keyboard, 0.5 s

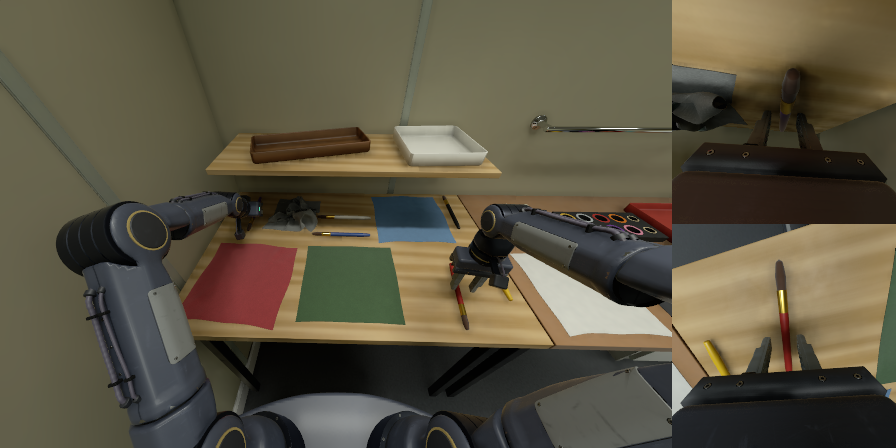R 332 511 325, 0 100 0, -98 0 18, 36. L -309 534 654, -2 71 71, -100 0 -2, 36. Base. Head 0 42. Camera 550, 0 67 74, 100 0 0

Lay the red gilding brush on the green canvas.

R> d4 f26 L> f2 w1
